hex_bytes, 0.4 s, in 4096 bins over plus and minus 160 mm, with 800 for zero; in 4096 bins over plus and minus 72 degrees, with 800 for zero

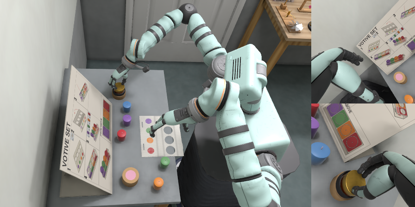R -48 1009 813, 1 100 0, -86 1 -51, 26, tips 10 19 104, 20 58 105, 5 58 104. L 124 687 402, 0 100 0, 99 0 14, 81, tips 13 10 103, 18 -89 104, 3 -90 105. Camera 1881, 10 81 58, 99 -12 0

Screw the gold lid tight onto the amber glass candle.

8098108077F8809C85F2780484D7E97F27D27F87FF7D17EB7F67FA804800800800000800800800800800800800800800
